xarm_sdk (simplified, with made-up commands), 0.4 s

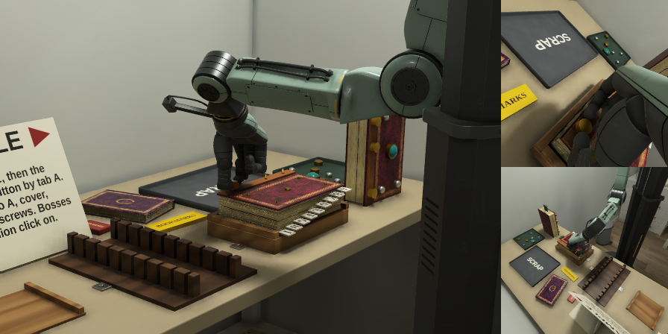R 432 288 89, -1 0 -100, 83 -55 -1, 12, tips 23 34 129, 24 78 131, 8 52 89, -13 48 79. Base. Camera -1068 545 535, 95 -18 -26, -18 -98 1
arm.set_servo_cartesian([431.9, 288.2, 89.3, -179.5, 0.1, 56.5])
arm.set_gripper_position(89)
arm.move_thumb(22.9, 34.0, 129.1)
arm.move_index(23.6, 78.2, 130.7)
arm.move_middle(8.3, 52.2, 89.0)
arm.move_ring(-13.3, 48.1, 79.3)
base.move(0.0, 0.0, 0.0)

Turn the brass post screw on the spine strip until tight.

arm.set_servo_cartesian([434.7, 288.7, 89.4, -179.9, -0.1, 89.8])
arm.set_gripper_position(92)
arm.move_thumb(22.9, 33.9, 129.1)
arm.move_index(23.6, 78.1, 130.2)
arm.move_middle(8.3, 52.3, 88.8)
arm.move_ring(-13.3, 48.1, 79.4)
base.move(0.1, 0.0, 0.0)
